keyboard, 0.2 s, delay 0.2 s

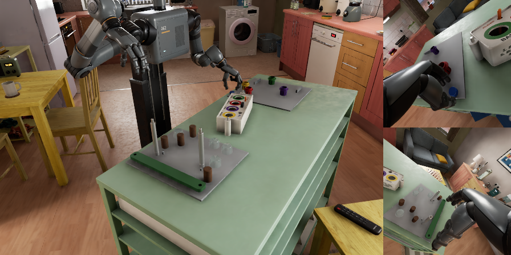R -223 285 967, 0 100 0, 77 0 -63, 96, tips 17 -13 122, 29 106 123, 6 107 125, -18 107 121. L 200 594 1496, 0 100 0, -99 0 16, 39, tips 17 -19 124, 26 -75 125, 6 -75 124, -13 -40 66. Base. Camera 1512, -3 49 87, 100 5 0

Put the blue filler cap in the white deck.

L> f10 x12 thumb 1 -4 0 index 0 3 -1 middle 0 3 0
